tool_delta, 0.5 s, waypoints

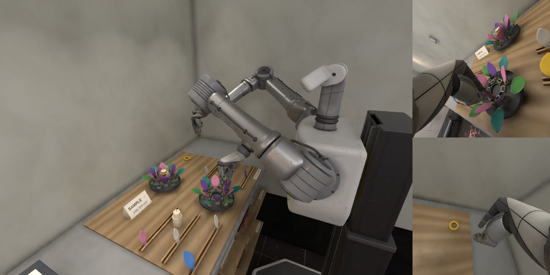R -67 439 1150, 0 100 0, -53 0 85, 7, tips 16 34 135, 16 67 136, 7 48 80, -11 44 71. L 65 533 765, -13 95 -28, 98 17 13, 0, tips 17 -42 135, 18 -58 136, 7 -48 69, -11 -45 61. Base. Camera 641, -1 38 92, 100 3 0

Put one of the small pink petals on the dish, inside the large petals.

R500500500500500500499t500500500i500500500m500500499r500500500 L504503515500500499500t502492498i501508497m500500500r500500500 B500500500
